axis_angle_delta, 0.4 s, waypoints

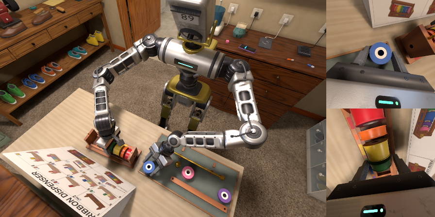R 535 -181 49, 11 1 -99, 99 8 11, 69. L 532 30 39, 60 -34 -73, -49 -87 0, 62. Base. Camera 688 178 799, -53 -27 -81, -47 88 1

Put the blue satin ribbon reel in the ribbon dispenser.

right position: 0.0 0.0 0.9; rotation: 0.94 0.31 -0.11 0.1; gripper: 7.0
left position: 0.0 0.0 0.8; gripper: 4.6
base: 0.0 0.0 0.0
